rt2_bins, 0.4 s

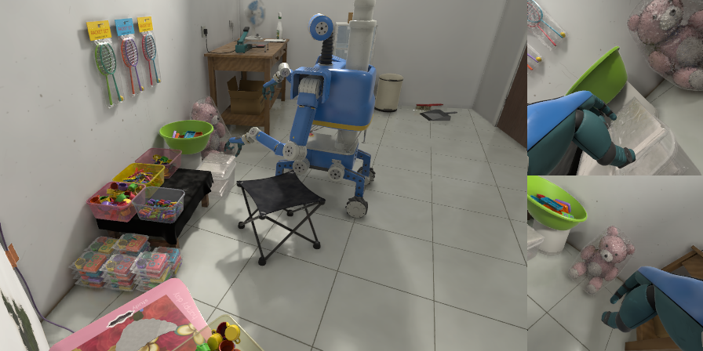R 482 -251 269, 0 0 -100, 100 1 0, 9, tips 15 30 124, 15 64 125, 6 44 74. L 553 192 31, 37 5 -93, -92 -13 -37, 41, tips 15 -8 124, 15 -85 125, 6 -44 74. Base. Camera -326 1800 867, 33 -81 -48, -92 -38 0

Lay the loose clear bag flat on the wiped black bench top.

0 128 125 128 128 128 128 229 128 128 128 128 128 128 128 128 128 129 128 126 128 128 128 146 128 128 128 128 128 128 128 128 128 128 128 128
